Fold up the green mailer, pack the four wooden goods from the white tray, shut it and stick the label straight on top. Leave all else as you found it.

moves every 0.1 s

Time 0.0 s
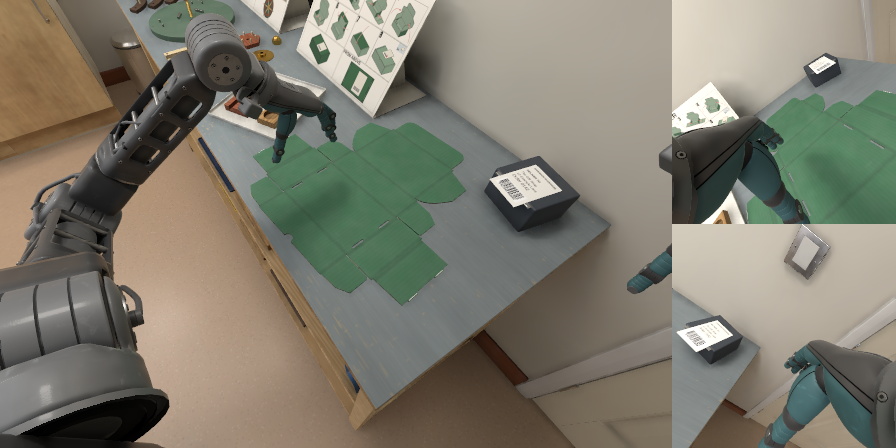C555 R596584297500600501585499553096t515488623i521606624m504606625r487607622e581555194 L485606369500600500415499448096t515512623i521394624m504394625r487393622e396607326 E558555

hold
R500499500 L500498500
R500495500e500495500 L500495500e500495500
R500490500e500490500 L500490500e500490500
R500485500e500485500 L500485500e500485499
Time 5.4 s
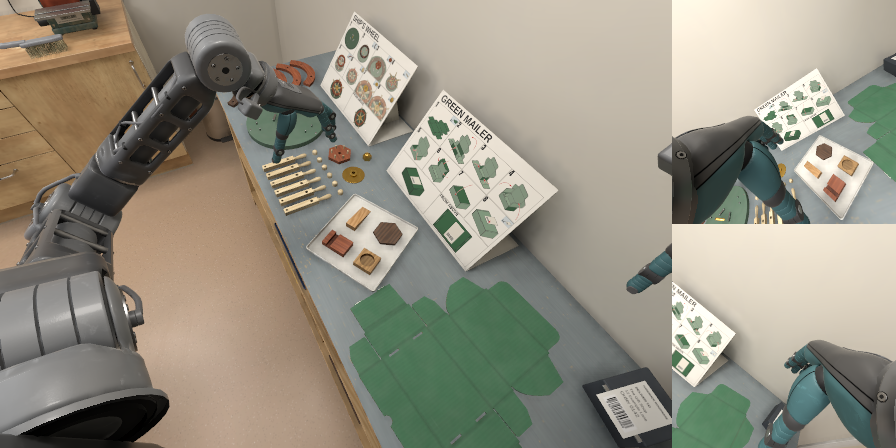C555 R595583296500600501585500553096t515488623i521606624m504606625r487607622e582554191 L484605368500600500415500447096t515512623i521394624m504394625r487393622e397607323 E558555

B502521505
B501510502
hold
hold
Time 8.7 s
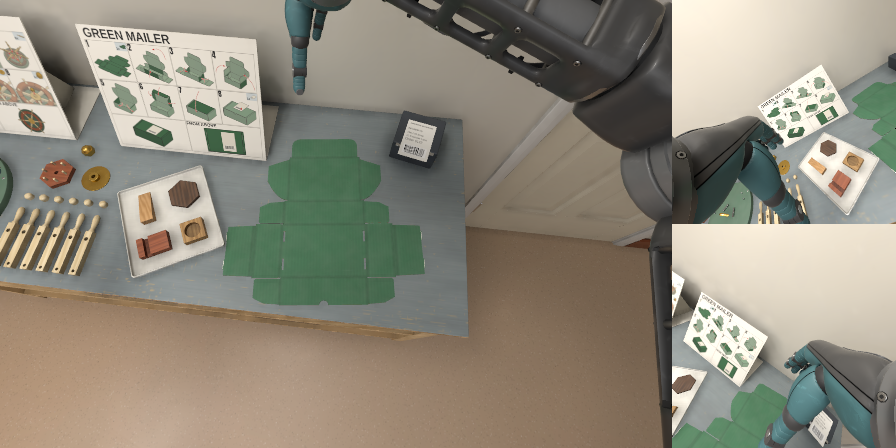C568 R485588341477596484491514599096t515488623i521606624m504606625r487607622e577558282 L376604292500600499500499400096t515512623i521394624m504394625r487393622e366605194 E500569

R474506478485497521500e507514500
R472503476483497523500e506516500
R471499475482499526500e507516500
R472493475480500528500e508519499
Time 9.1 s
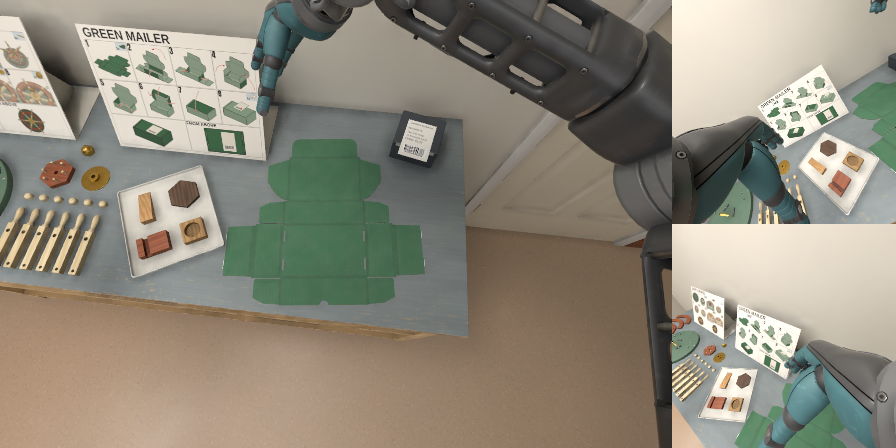C568 R472588331450578462480532593096t515488623i521606624m504606625r487607622e580564282 L376604292500600499500499400096t515512623i521394624m504394625r487393622e366605194 E500569

R473486476477501529500e507520499
R476480479475503531500e508522498
R480473483473505532500e509522497
R485469489470507533500e509525496
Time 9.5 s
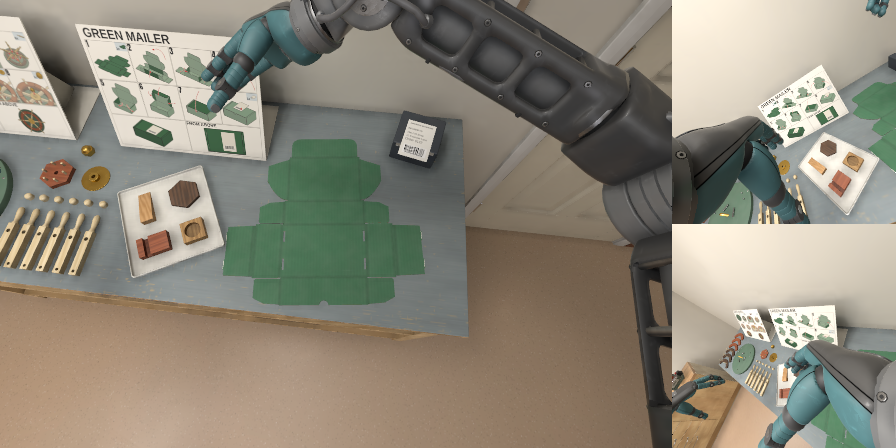C568 R461578321423533445465551579096t515488623i521606624m504606625r487607622e583573282 L376604292500600499500499400096t515512623i521394624m504394625r487393622e366605194 E500569

R491466496467509533500e509526495
R498466506464511533500e509526494
R505467516461513532500e508527493
R511473526458515532500e508526492
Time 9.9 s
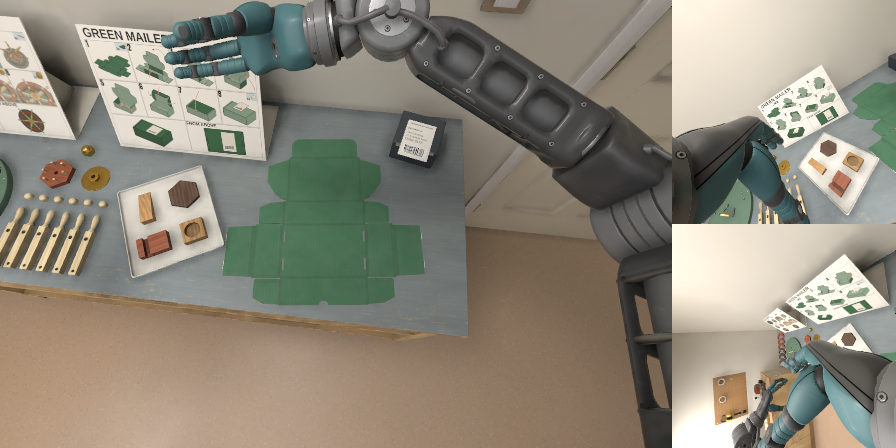C568 R459562323416467458447565555096t515488623i521606624m504606625r487607622e586583279 L376604292500600500500500400096t515512623i521394624m504394625r487393622e366605194 E500569

R518483535455516531500e508526491
R524497543451517529500e507527490
R529512547448518527500e507527489
R532529549447518525500e507526488
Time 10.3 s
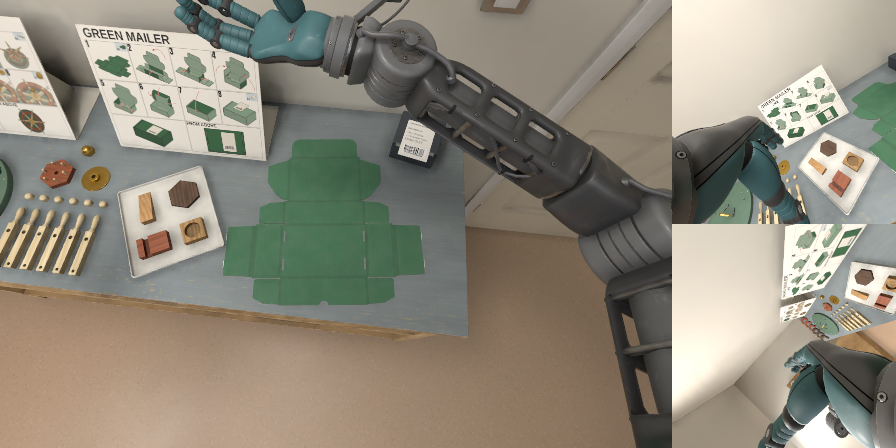C568 R469558342436425516429566523096t515488623i521606624m504606625r487607622e590594275 L376604292500600499500499400096t515512623i521394624m504394625r487393622e366605194 E500569

R534545546446518523500
R535561540445518520500
R535572530445518518500e508521487
R535580519446517515500e508520486
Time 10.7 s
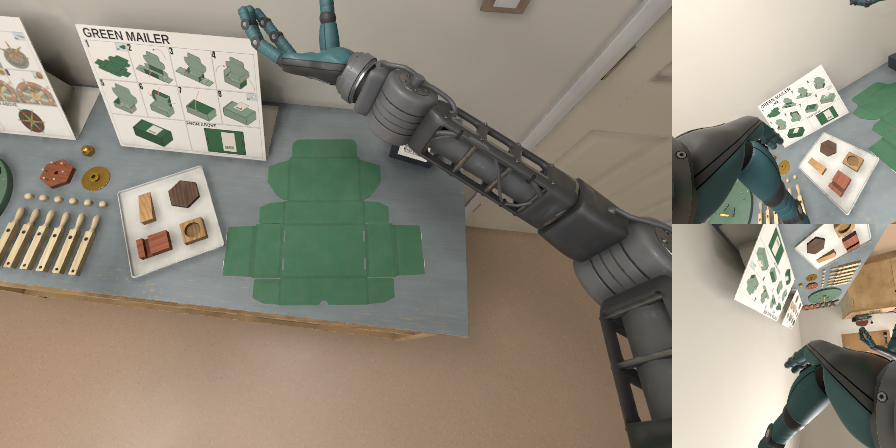C568 R485582362469451581413549497096t515488623i521606624m504606625r487607622e593603270 L376604292500600499500499400096t515512623i521394624m504394625r487393622e366606194 E500569

R533582507448515513500
R533579497451514511500e511511488
R531576489454514509500e511509488
R529569480457512507500e512506489
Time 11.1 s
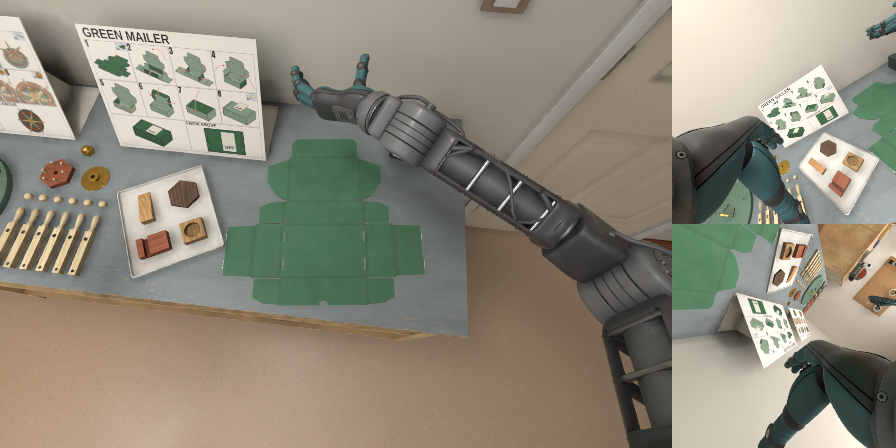C568 R500618363492515599405528488096t515488623i521606624m504606625r487607622e597608265 L376604292500600499500499400096t515512623i521394624m504394625r487393622e366605194 E500569

R528559475459511506500e513502490
R528552471462510505500
R525543468465509504500
R523537467467508504500
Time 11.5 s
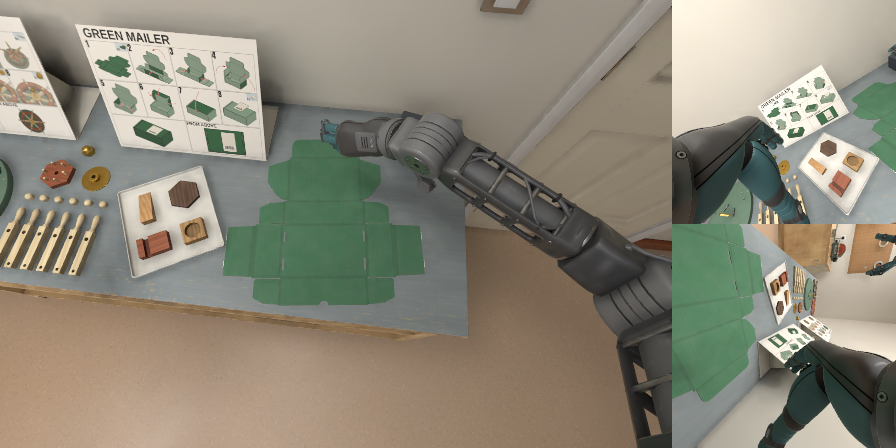C568 R511642350502564577402514490096t515488623i521606624m504606625r487607622e603609261 L376605292500600500500500400096t515512623i521394624m504394625r487393622e366606194 E500569

R521529466469506504500
R518522466472505503500
R516517467474505503500
R513513469476504503500e510496495
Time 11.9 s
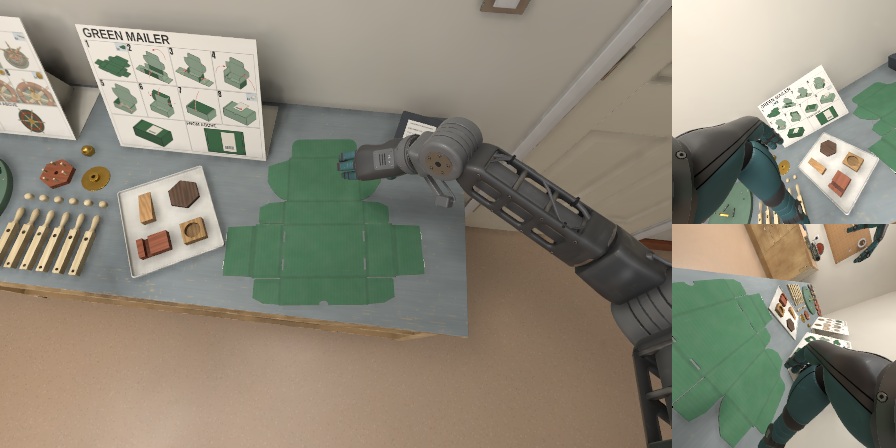C568 R519653335503589545400506494096t515488623i521606624m504606625r487607622e607609257 L376605292500600499500499400096t515512623i521394624m504394625r487393622e366606194 E500569

R513510472479503502500e510495496
R511506475482503502500e508496496
R508505477484502502500
R506503480486502502500
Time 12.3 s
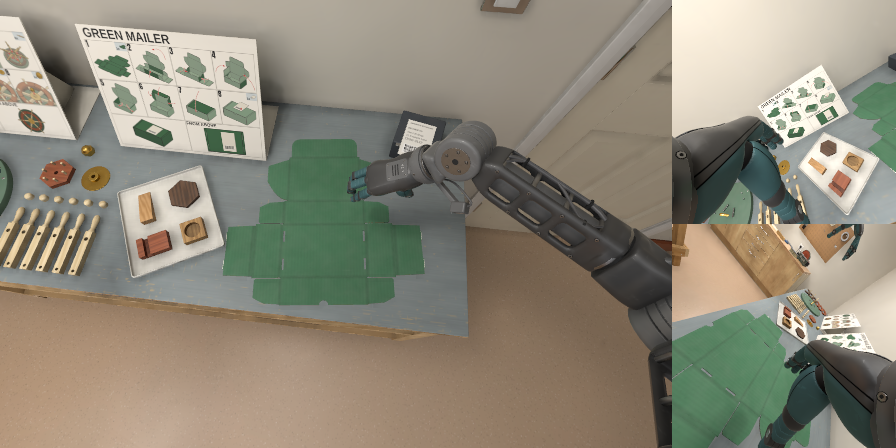C568 R524657323501598519400502497096t515488623i521606624m504606625r487607622e611607255 L376604292500600500500500400096t515512623i521394624m504394625r487393622e366605194 E500569

R506501484489501501500
R505500488492501501500
R503500493495501501500
R501500496497500500500
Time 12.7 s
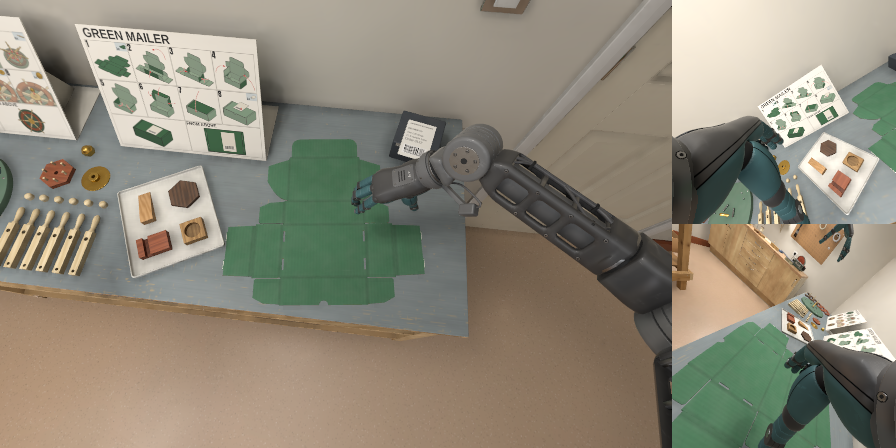C568 R526657317500600507400500498096t515488623i521606624m504606625r487607622e612608254 L376604292500600499500499400096t515512623i521394624m504394625r487393622e366605194 E500569

hold
hold
hold
R490515500 L518511495503502499500t500492501i500507501m500508500r500508500
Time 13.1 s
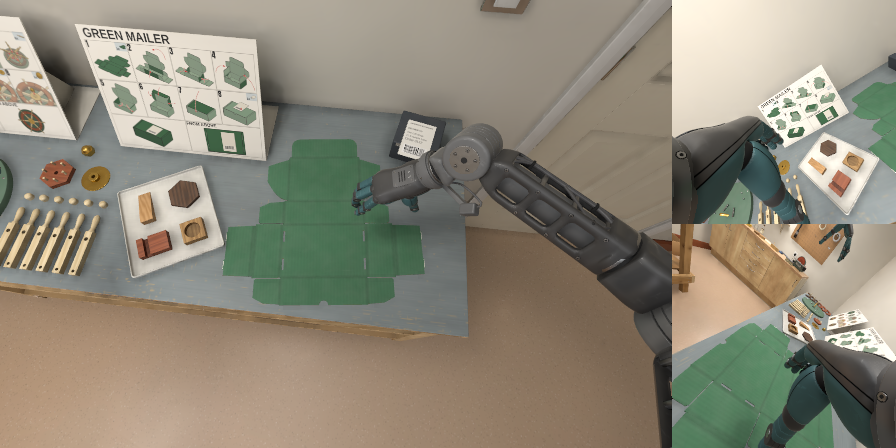C568 R525657317500600506400500498096t515488623i521606624m504606625r487607622e612607254 L376604292500600500500500400096t515512623i521395624m504394625r487393622e366605194 E500569

R481529500 L536523490507504499500t500489501i500512501m500512500r500512500
R476538498 L545530486509505498500t500488501i500514501m500512500r500512500
R478534499500501500500e482513505 L543529489509505498500t500488500i500512500m500512500r500512500
R485521500 L536530498509505498500t500488500i500511500m500512500r500512500
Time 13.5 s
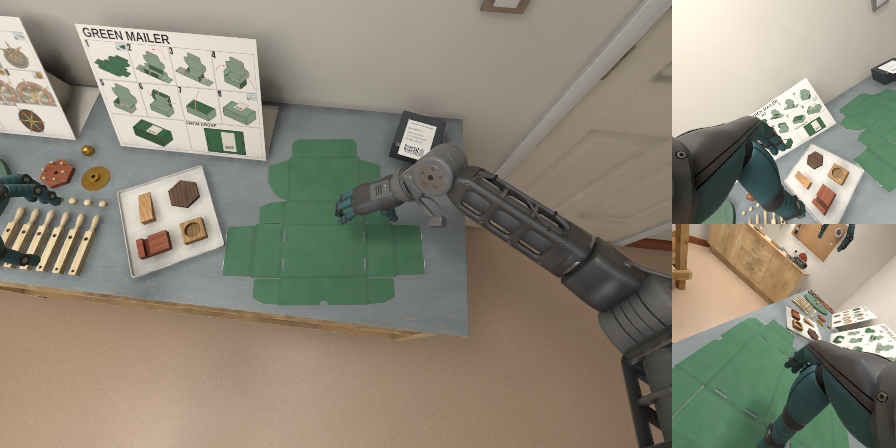C568 R516671316500600505400500499096t515488623i521606624m504606625r487607622e605613256 L394616288503599512493512401071t515497624i521411626m504410625r488409622e376618185 E500569

L529533506508505498500t500488500i500510500m500512500r500512500
R500501500 L526537511508505498500t500494500i500502500m500501500r500506500
L528542510509505498500t501483498i500508499m500504499r500504500
L533546506509505498500t500496500i500503500m500502500
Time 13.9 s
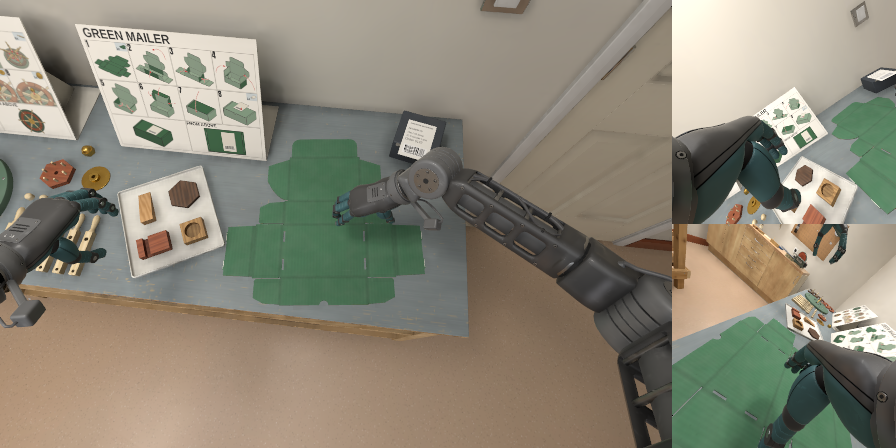C568 R515672316500600505400500499096t515488623i521606624m504606625r487607622e604614256 L406632292507597524487525404049t516482624i521420625m504417625r488418622e386626177 E500569

L539548501509505498500t501485498i500511499m500508499
L545548495509505498500t499506500i500498500m500502500
L550546488509505498500t499506500
L555541482509505498500
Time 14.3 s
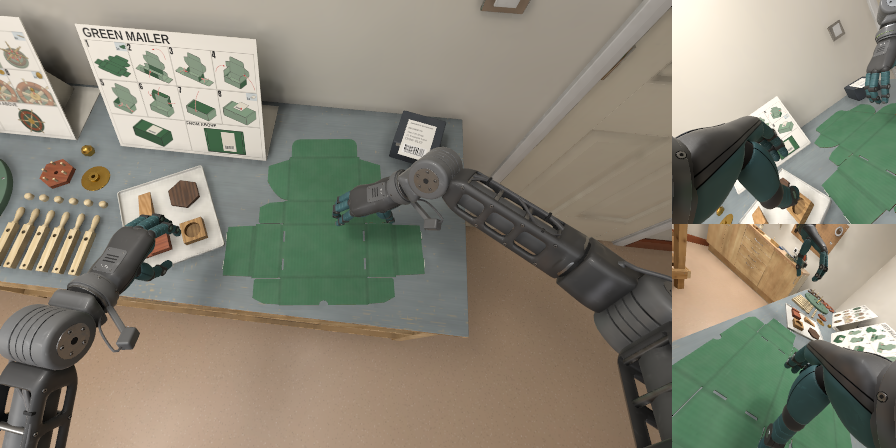C568 R516672316500600505400500499096t515488623i521606624m504606625r487607622e604614256 L425651290511593535481537409048t515484624i521421625m504420625r488419622e401631165 E500569

L557536477509505498500
L558528473509505498500
L557521471508505498500
L555512470508505497500
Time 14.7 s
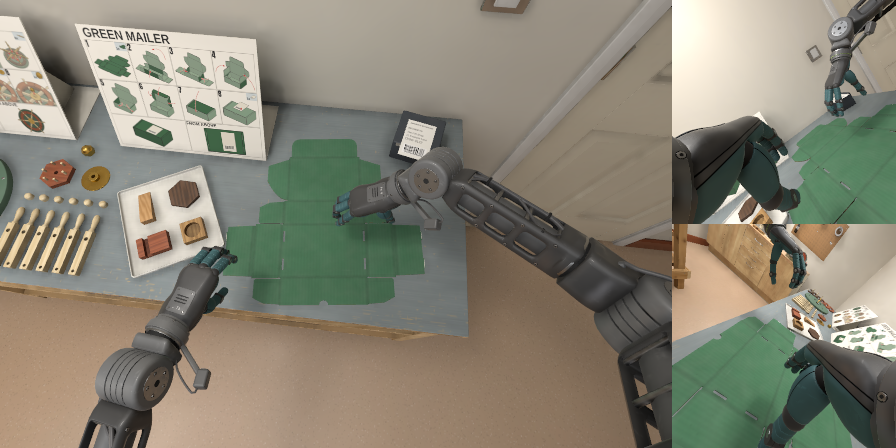C568 R516672316500600505400500499096t515488623i521606624m504606625r487607622e604614256 L449662279516588546476548416051t515486624i521420625m504420625r488419622e416628151 E500569

L551506471509505497500
L547503473509505498500
L544504476508505498500
L544513481508505498500
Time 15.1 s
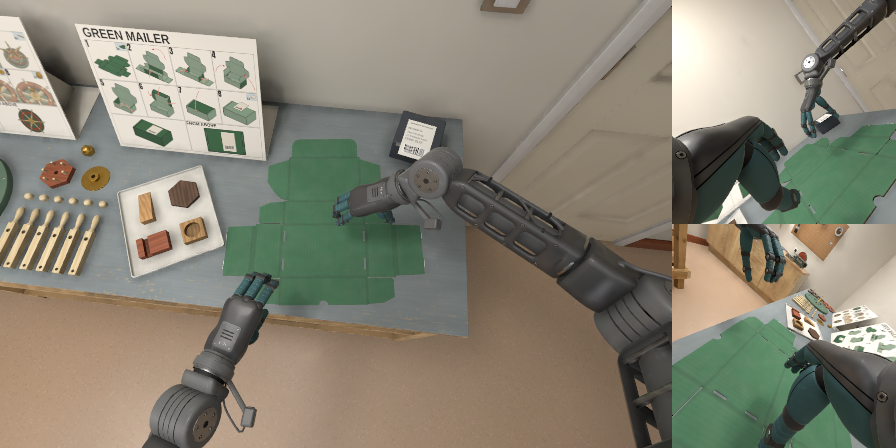C568 R516672316500600505400500499096t515488623i521606624m504606625r487607622e604614256 L469663269521581555472559424051t515486624i521420625m504420625r488419622e422621142 E500569

L541521486508505498500
L527517493505504498500
L509506498502502499500
hold
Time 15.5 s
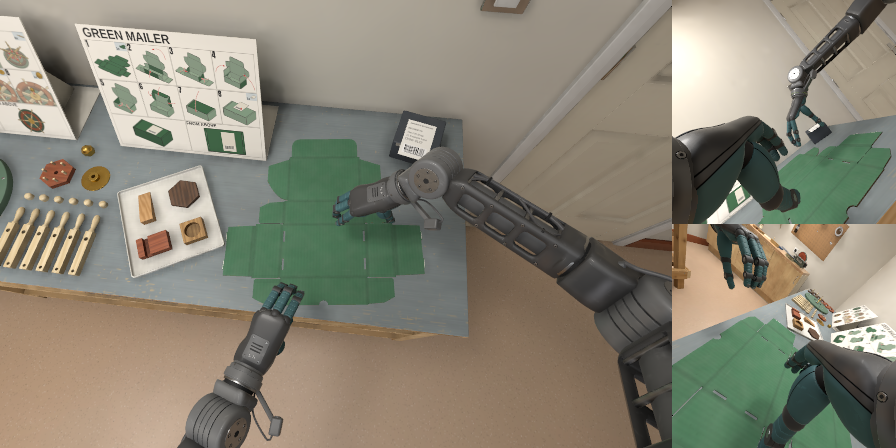C568 R515672316500600505400500499096t515488623i521606624m504606625r487607622e604614256 L478668266525576559470564430051t515486624i521420625m504420625r488419622e422622143 E500569

R500500500 L500500500
hold
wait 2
L500500501
hold
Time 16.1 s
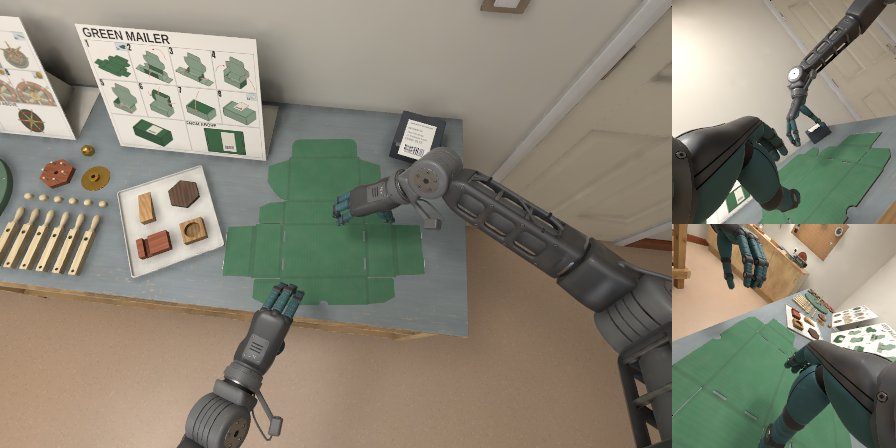C568 R516672316500600505400500499096t515488623i521606624m504606625r487607622e604614256 L479668266525577559470564429051t515486624i521420625m504420625r488419622e422622143 E500569

hold
hold
Rm500487501r500491501
Rm500484501r499484503
Rm499486501r497484503
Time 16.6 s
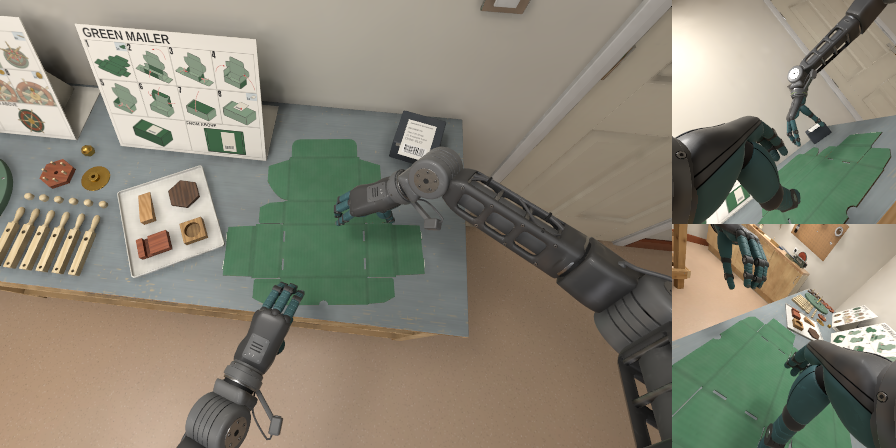C568 R516672316500600505400500499096t515488623i521606624m504596626r487599623e604614256 L479668266525577559470564429051t515486624i521420625m504420625r488419622e422622143 E500569

Rm499485499r496484501
Rm500485498r498484500
Rm501485498r500485499
Rm501486497r502485498
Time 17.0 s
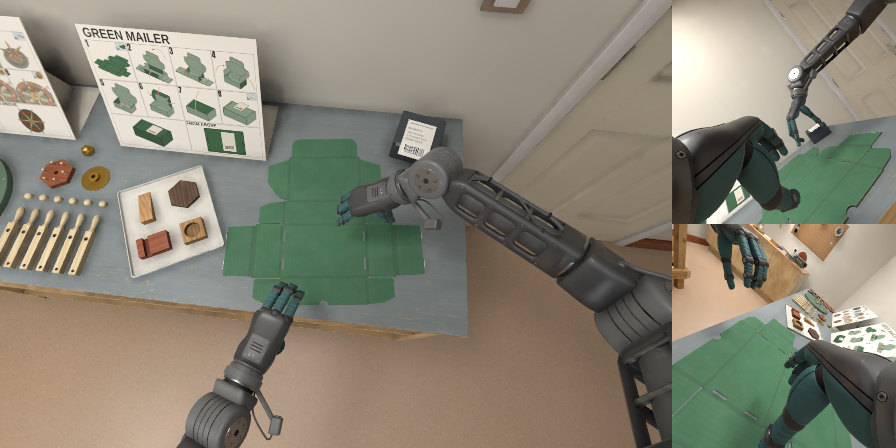C568 R516672316500600505400500499089t515488623i521606624m504578625r484578624e604614256 L479668266525577559470564429051t515486624i521420625m504420625r488419622e422622143 E500569

Rm501486496r502485497
Rm500486495r502486496
Rm500487494r502486495
Rm500487493r502487495
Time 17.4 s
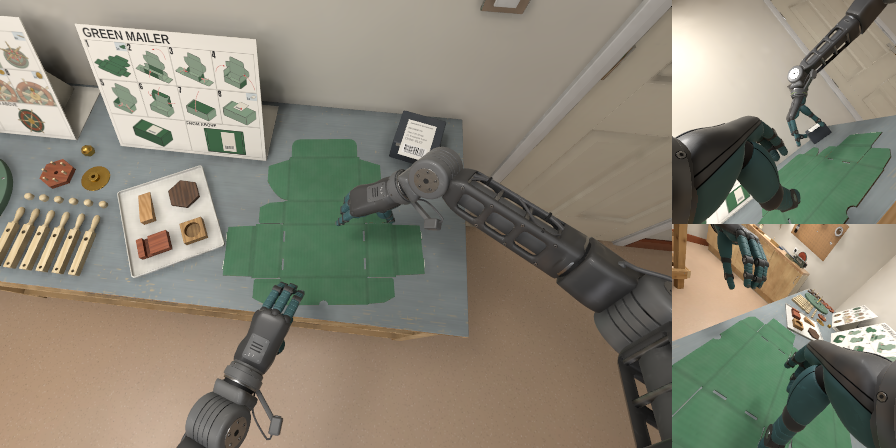C568 R516672316500600505400500499081t515488623i521606624m504561619r487560620e604614256 L479668266525577559470564429051t515486624i521420625m504420625r488419622e422622143 E500569

Rm501488493r502487494
R500502500m501489492r502488493 L501503499
R500516500m501489491r502488492 L505517498
R500531499m500490491r501489492 L509533496
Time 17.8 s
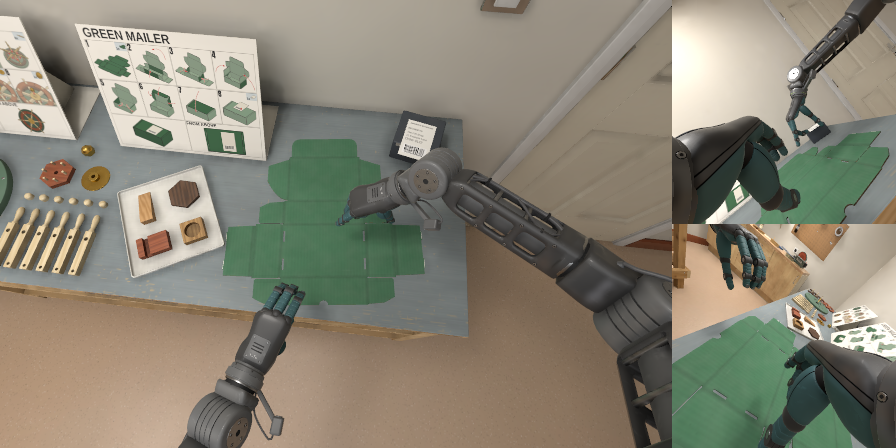C568 R516674316500600505400500499073t515488623i521606624m505546609r490545611e604615256 L479671266525577559470564429051t515486624i521420625m504420625r488419622e422623144 E500569

R500540498m500491491r501490491 L511542495
R500539499m500492490r500490491 L511543494
R500537499m500492490r502491490 L510541496
R500534499m500494490r501494492 L508539498
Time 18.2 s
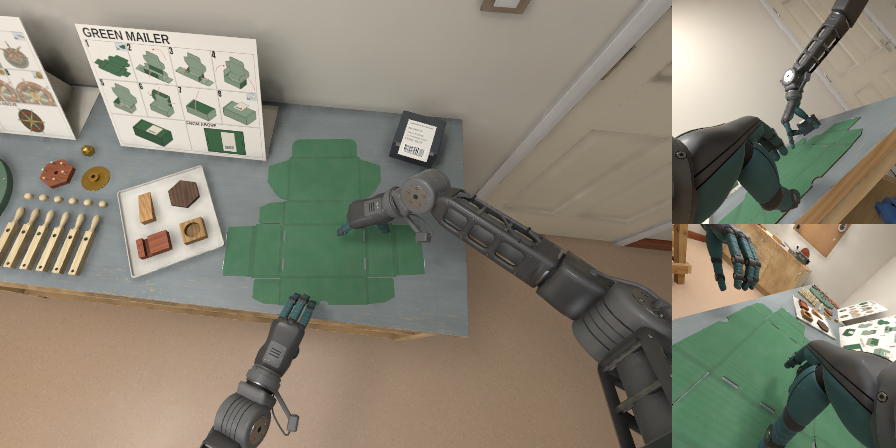C568 R516690316500600505400500499068t515488623i521606624m505535597r490531600e599620254 L484688264525577559470564430051t515486624i521420625m504420625r488419622e423628149 E500569

R500527500500499500500m500496492r501497494 L505534501
R501519499m500499494r500499495 L502529504
R504509492m500500495r500500495 L500517503
R509506482m500501496r500500496 L500506501
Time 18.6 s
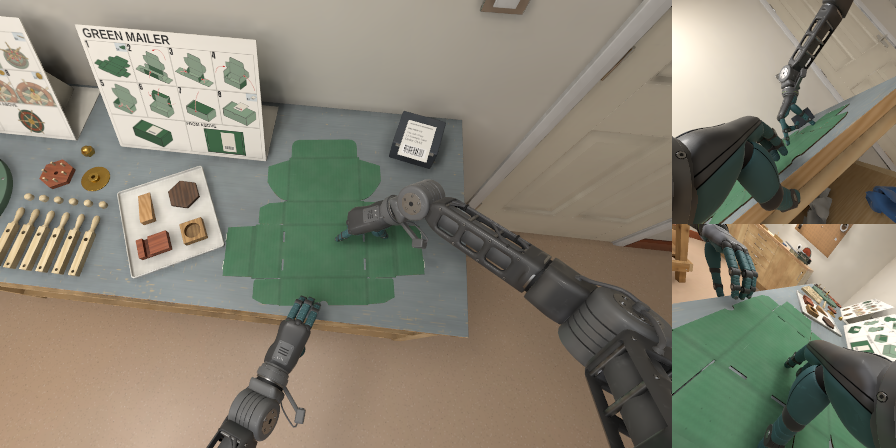C568 R516697315499600505400499498067t514488623i521607624m505532588r491528592e597623253 L485700265525576560470565430051t515486624i521420625m504420625r488419622e424633155 E500569

R511507475m500501495r500500496e519498487
R513506473t504500500i502497501r500500495e520497487
R513506473t505500500 L500500499
R513506473499500500500r500500496
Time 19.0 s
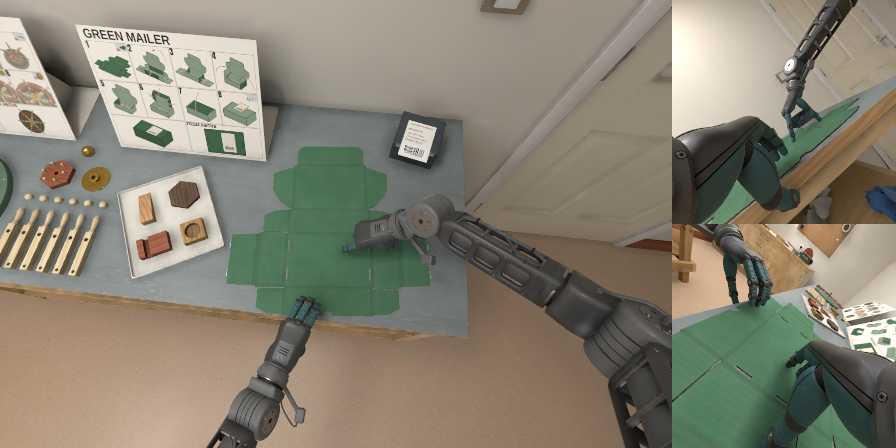C568 R520698307500600506400500498068t513487623i520608623m505533583r491529586e605622248 L485700265525577559470564430051t515486624i521420625m504420625r488419622e424633155 E500569

R512506473t504502501i501496502r500501496
R512506475
R508506481
hold
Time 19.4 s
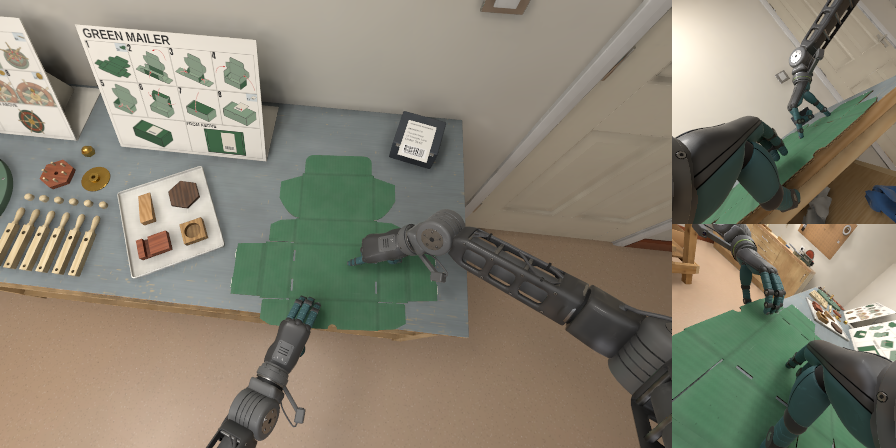C568 R523698299499600506400499498067t513487623i519607624m505533583r491529582e610621243 L485700265525577559470564429051t515486624i521420625m504420625r488419622e424633155 E500569

hold
hold
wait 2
L500500498
L501500497
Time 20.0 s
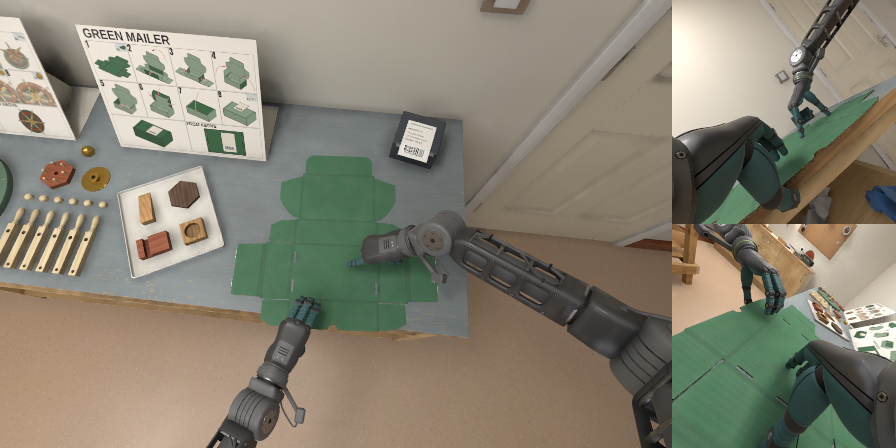C568 R523698299499600506400499498067t513487623i519606624m505533583r491529582e611621242 L485700265525577559470564429051t515486624i521420625m504420625r488419622e424633154 E500569

hold
hold
hold
R503509494 L498492500499503501500
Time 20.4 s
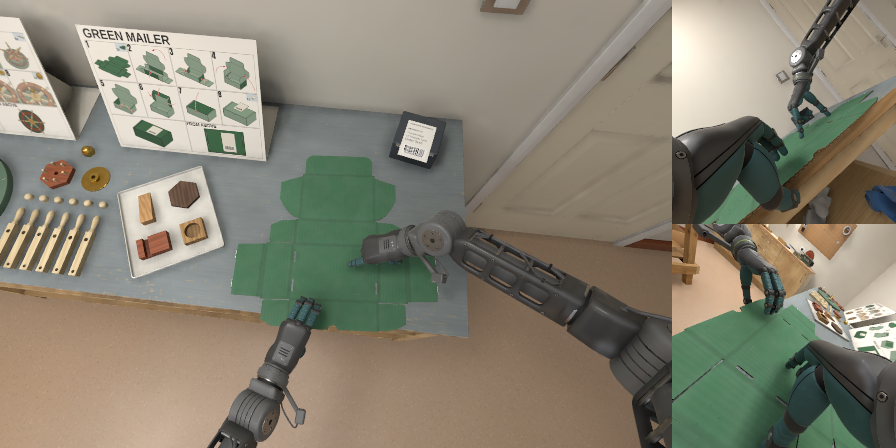C568 R523698299499600506400499498067t513487623i519606624m505533583r491529582e611621242 L485700265525577559470564429051t515486624i521420625m504420625r488419622e424633154 E500569

R503513493 L497482503498506501500
Rr500501496 L498474507496505502500
R503513493 L501471512494504503500
L502471518493504504500t499497500
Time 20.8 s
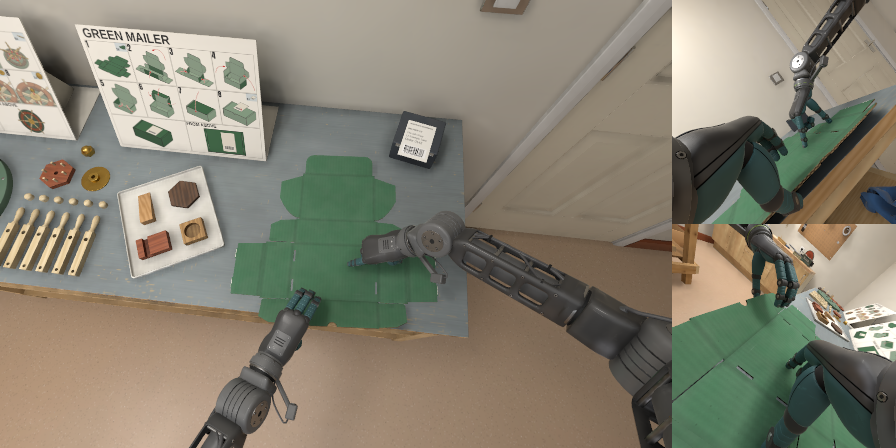C568 R523698299499600506400499498068t512486622i518606624m505533583r491530579e610621242 L485690268527581552462558428057t516492624i521420625m504420625r488419622e420632154 E500569

L502473524492504504500
L503479529491506505500t498493500e509516520
L504486532491509506500t498491500
L505493531492513506500t498490500
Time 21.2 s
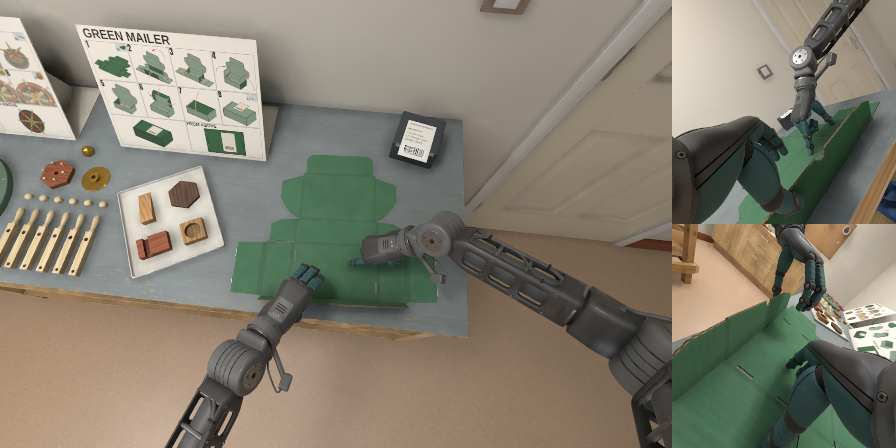C568 R523698299499600506400499499068t513486622i518606624m505533583r491530578e610621243 L486683279525589538451546426057t516492624i521420625m504420625r488419622e423637161 E500569

L505499528493516505500t497489500
L505505524494518505500t498489500
L505508521495519505500t498489500
L504512518496519505500e471502560
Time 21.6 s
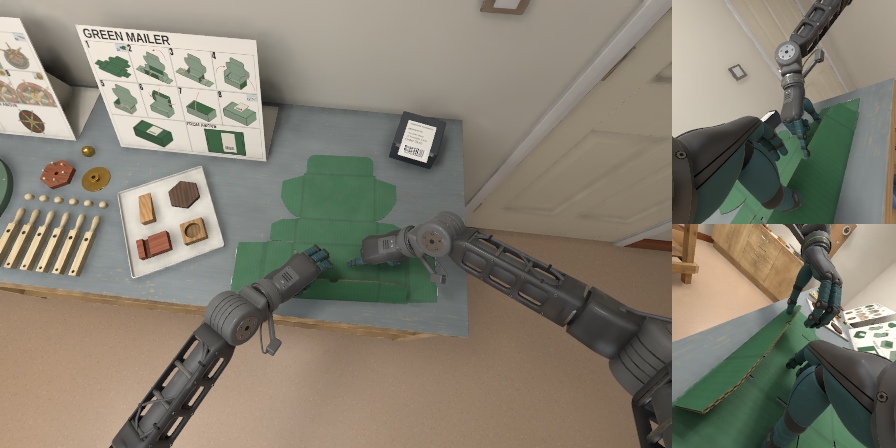C568 R523698299499600507400499499068t513486622i518606624m505533583r491530578e610621242 L489685288526594524430535437052t516487625i521420625m504420625r488419622e410643185 E500569

L503515516496518505500t497490499
L502515510497512503500
L500516506
L501515502t492492499
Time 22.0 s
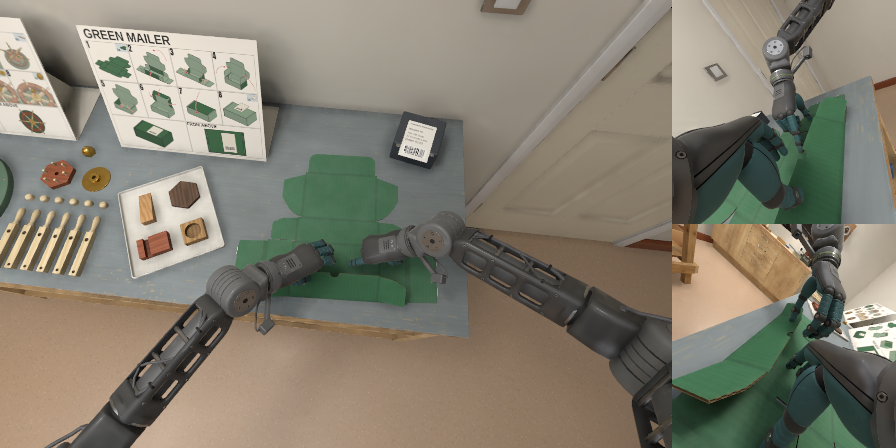C568 R523698299499600507400499499069t513486622i517606624m505533583r491530578e611621242 L489688291525595516421530446050t519485624i521420625m504420625r488419622e404643200 E500569

Lt491493500
hold
Lt490494500
Lt489494500
Lt488495499
Lt488495499
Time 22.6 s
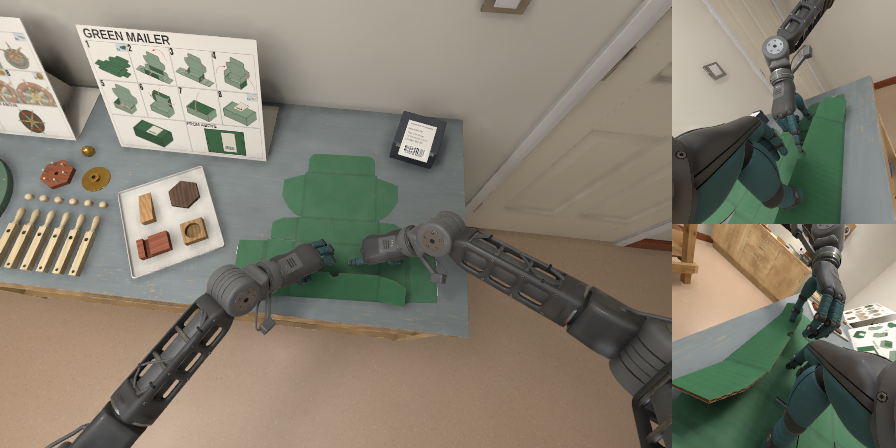C568 R523698299499600507400499499069t513486622i517606624m505533583r491530578e611621242 L489688291524596516421529445050t518485624i521420625m504420625r488419622e404643200 E500569

Lt487495499
L500512501t487495499
Lt486495499
L500510501503500498500t486496499
L498501497504494496500
L496491491506488494500t486497499
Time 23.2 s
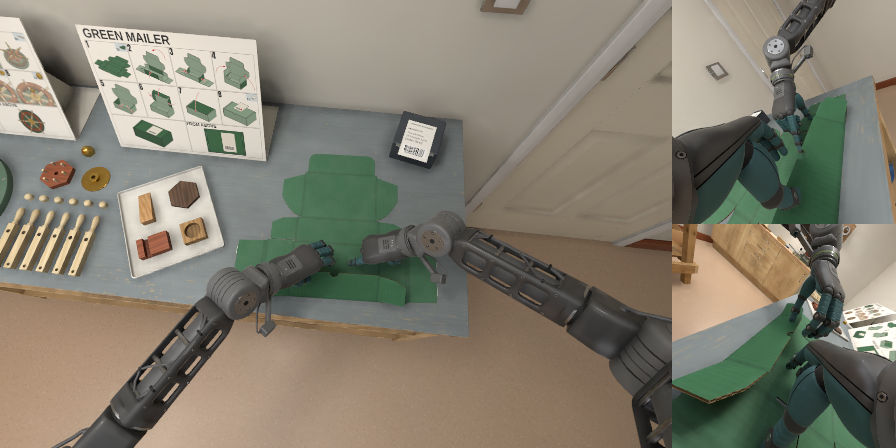C568 R523698299499600507400499499068t514486622i517606624m505533583r491530578e610621242 L489688290525595517424530443049t515484624i521420625m504420625r488419622e405643197 E500569

L495486484508482493500t488499499
L493487477508479493500t494500500
L493495469508479493500t498501500
L491501468508483494500t501502500
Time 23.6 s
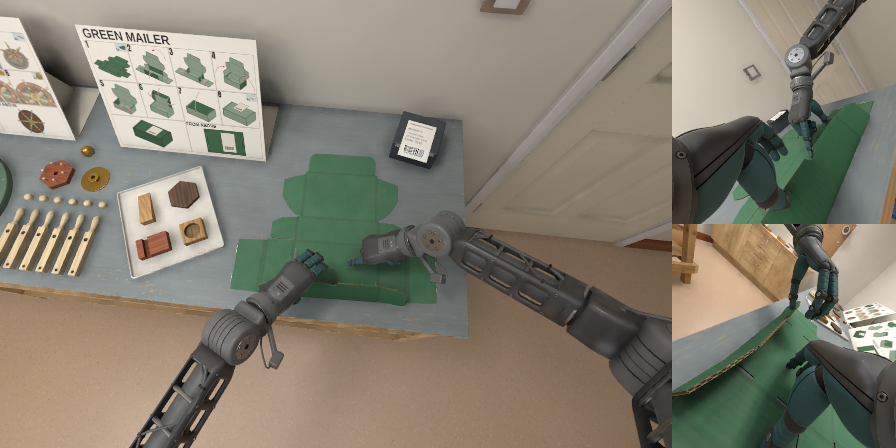C568 R523690306499600506400499500068t514486622i517606624m505533583r491530578e610613248 L486675289527590534444543429048t504483624i521420625m504420625r488419622e414633179 E500569

L486509476503491501500t503502500
L481514488496499509500t509503501
L478516497490504513500t509502501e496502505
L477518498488505514500t508502500
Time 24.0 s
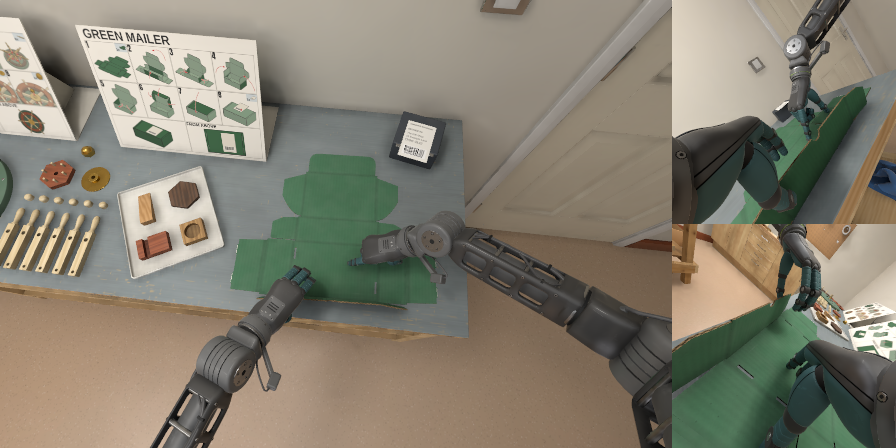C568 R523690306499600507400499500068t514486622i517606624m505533583r491530578e610613248 L479679283517593533445537425051t511486624i521420625m504420625r488419622e417630171 E500569

L476518499488505515500t504501500
L478517498488505514500
L486511499492504509500
hold
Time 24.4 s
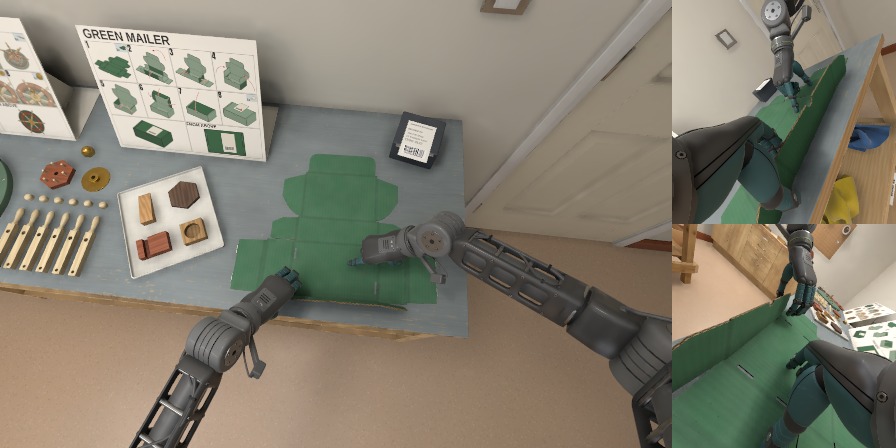C568 R523690306499600507400499500068t514486622i517606624m505533583r491530578e610613248 L470686283502598518435515425052t515487624i521420625m504420625r488419622e413632177 E500569

hold
hold
L497501499497510502500
L493502501495521504500
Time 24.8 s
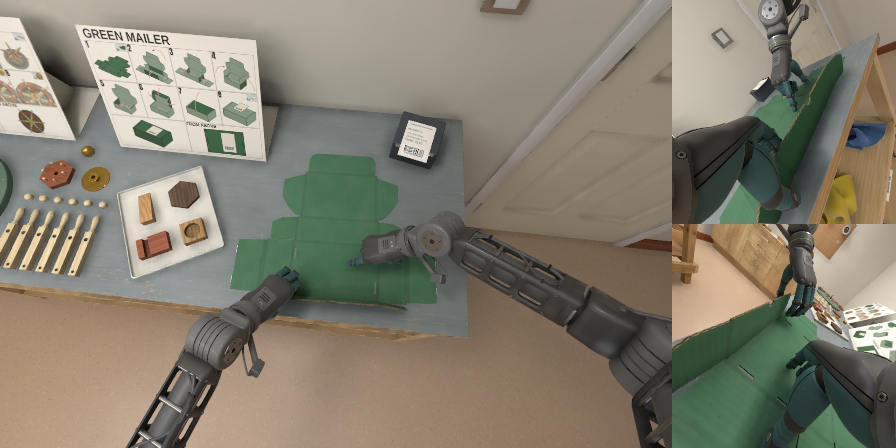C568 R523690306499600507400499500068t513487622i517606624m505533583r491530578e610613248 L470686283502599516431512429052t515487624i521420625m504420625r488419622e410632180 E500569

L489501505495527505500
L492501503496528504500e460491546
L496500503498528503500
L498500504499528503500
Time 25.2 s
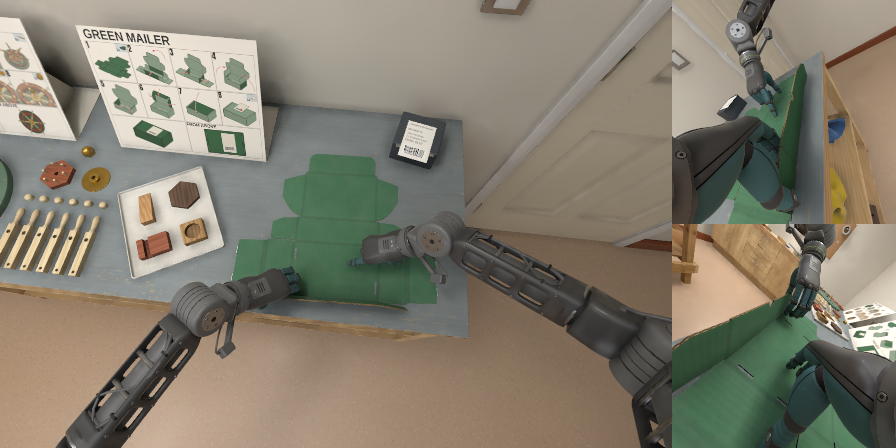C568 R523690306499600507400499500068t514486622i517606624m505533583r491530578e610613248 L467686285500599511408505460052t515487624i521420625m504420625r488419622e393629198 E500569

L500500506499527503500
L502500507499527503500
L504500507500528502500t499500500
L505499508500528502500
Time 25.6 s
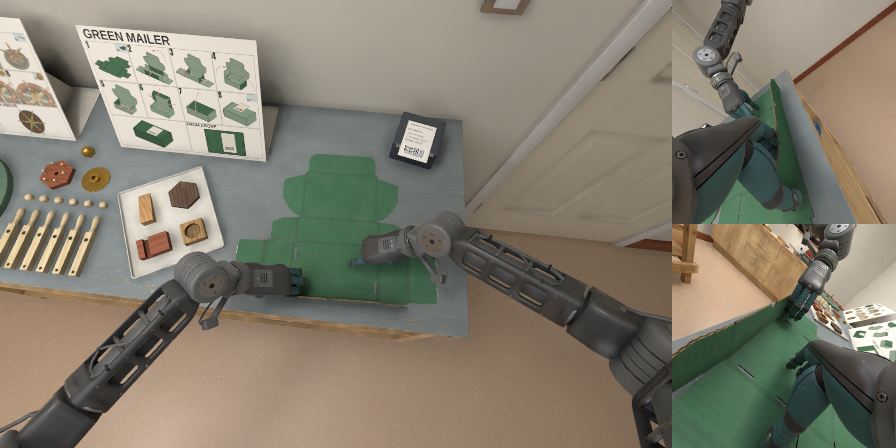C568 R523690306499600507400499500068t514486622i517606624m505533583r491530578e610613248 L467686288500599511400501499052t516487624i521420625m504420625r488419622e390627215 E500569

L507499508500528503500
L511499507499527503500
L517500506497524503500
L523500504495519502500t498499500
